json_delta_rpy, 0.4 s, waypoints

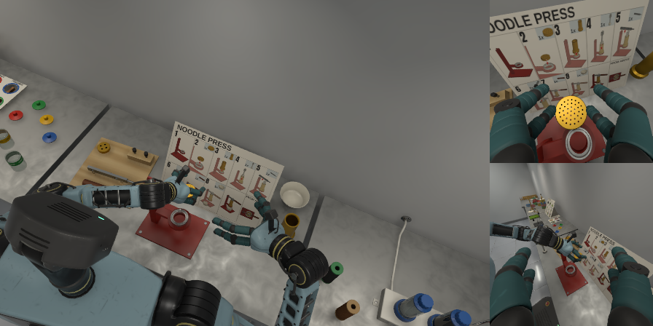R 309 -278 471, 55 76 -35, 79 -61 -8, 112, tips 19 -66 131, 19 66 131, -19 66 131, -19 -66 131. L 480 -103 233, 65 -29 -70, -45 -89 -3, 62, tips 19 39 131, 19 -39 131, -19 -30 132, -19 30 132. Base. Camera -96 -274 1281, 57 1 -82, 21 -97 13

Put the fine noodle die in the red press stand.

{"right": {"position": {"x": -0.2, "y": 0.6, "z": 0.1}, "rotation": {"roll": -0.1, "pitch": -0.1, "yaw": 0.0}}, "left": {"position": {"x": -59.3, "y": 11.6, "z": -45.7}, "rotation": {"roll": -1.0, "pitch": 1.6, "yaw": 0.7}, "thumb": {"thumb_x": 0.0, "thumb_y": 0.1, "thumb_z": 0.0}, "index": {"index_x": 0.0, "index_y": 0.2, "index_z": 0.0}, "middle": {"middle_x": 0.0, "middle_y": 16.5, "middle_z": -3.9}, "ring": {"ring_x": 0.0, "ring_y": -16.9, "ring_z": -4.0}}, "base": {"forward": -0.1, "left": 0.0, "turn_left": 0.0}}
